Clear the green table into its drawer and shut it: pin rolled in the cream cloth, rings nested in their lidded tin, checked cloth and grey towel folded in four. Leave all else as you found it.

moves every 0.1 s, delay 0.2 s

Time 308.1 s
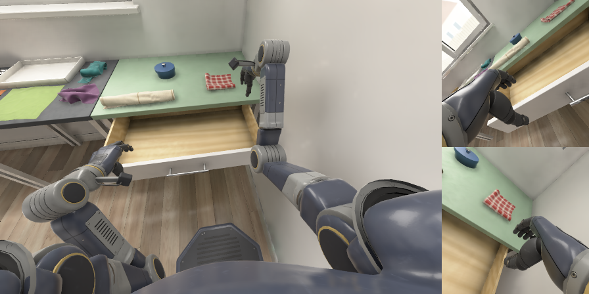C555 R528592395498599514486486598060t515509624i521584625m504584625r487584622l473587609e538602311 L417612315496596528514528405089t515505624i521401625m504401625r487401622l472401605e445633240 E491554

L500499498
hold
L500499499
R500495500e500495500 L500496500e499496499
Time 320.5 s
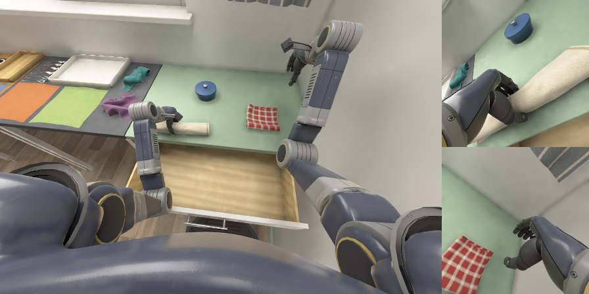C560 R570591383502599514512486598060t515509624i521584625m504584625r487584622l473587609e557600299 L445643364500600500487500401040t516497624i522441626m504442626r487442623l472397603e447629271 E507560

Lt499496500m500508499r500507499
Lt499489500i499507498m501504497l500501501
Lt499476499i499512496m501507496r501505498
Lt500464496i499518493m501509494r502507497
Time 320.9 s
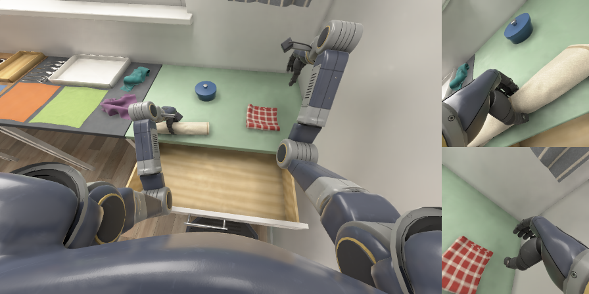C560 R570591383502599514512486598060t515509624i521584625m504584625r487584622l473587609e557600299 L445643364500600500487500401040t517498624i521442626m503445627r487446623l472398603e447629271 E507560

hold
Lt500466496i498516493r501506497
Lt500465496
Lt500464495i497517493
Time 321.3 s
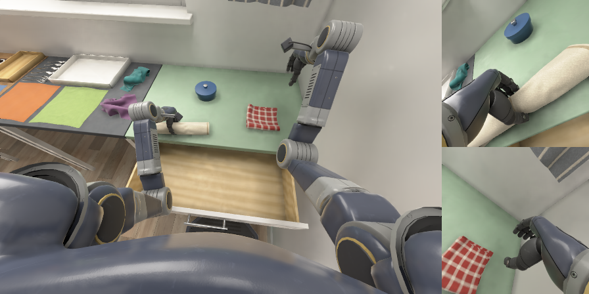C560 R570591383502599514512486598060t515509624i521584625m504584625r487584622l473587609e557600299 L444643364500600500487500401039t518498624i523443626m504445626r488446623l472399604e447629271 E507560

hold
Lt499463495i499518493m501509495
Lt499463495i500519492m501511495
Lt499462494i500521492
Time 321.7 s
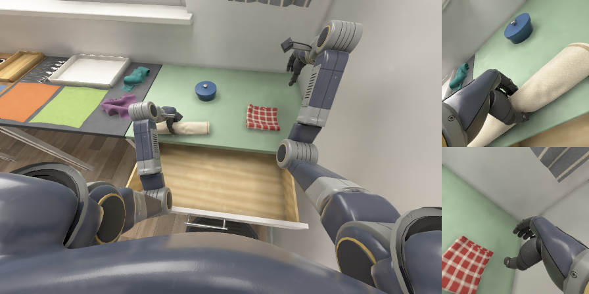C560 R570591383502599514512486598060t515509624i521584625m504584625r487584622l473587609e557600299 L445643364500600500487500401038t519496624i520442626m504444626r487446622l472399604e447629271 E507560

Lt499461494m501512495
hold
L500496499i500521491
L500492498
